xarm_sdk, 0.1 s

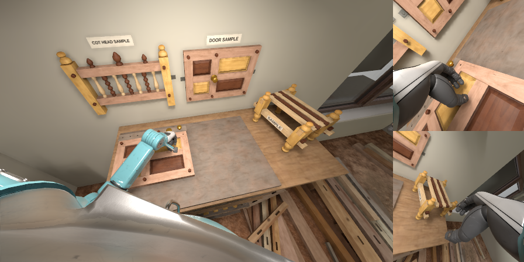R 470 -426 417, 21 -2 -98, 97 -10 21, 58, tips 15 11 125, 21 84 126, 5 84 126. L 429 283 91, -1 -1 -100, -99 -15 1, 26, tips 15 -27 124, 24 -67 125, 7 -67 125. Base. Head 19 50. Camera 92 25 703, 61 21 -77, 33 -95 0
right.set_servo_cartesian([469.6, -425.7, 416.7, 167.9, 0.1, 84.0])
right.set_gripper_position(516)
right.move_thumb(15.5, 10.6, 124.5)
right.move_index(21.3, 83.7, 125.6)
right.move_middle(4.7, 84.1, 125.8)
left.set_servo_cartesian([429.1, 283.5, 91.0, 179.5, -0.6, -81.2])
left.set_gripper_position(227)
left.move_thumb(15.0, -26.5, 124.1)
left.move_index(23.9, -67.0, 125.1)
left.move_middle(6.7, -67.3, 124.9)
base.move(0.0, 0.0, 0.0)
head.move(19.1, 50.1)

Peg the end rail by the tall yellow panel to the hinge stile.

right.set_servo_cartesian([469.7, -425.8, 416.6, 167.9, 0.1, 84.0])
right.set_gripper_position(518)
right.move_thumb(15.5, 10.8, 124.5)
right.move_index(21.3, 84.3, 125.6)
right.move_middle(4.7, 84.3, 125.8)
left.set_servo_cartesian([462.7, 337.0, 91.4, 179.9, 0.0, -73.4])
left.move_thumb(15.2, -26.9, 124.2)
left.move_index(23.9, -66.5, 125.1)
left.move_middle(6.7, -67.4, 124.8)
head.move(19.0, 50.1)
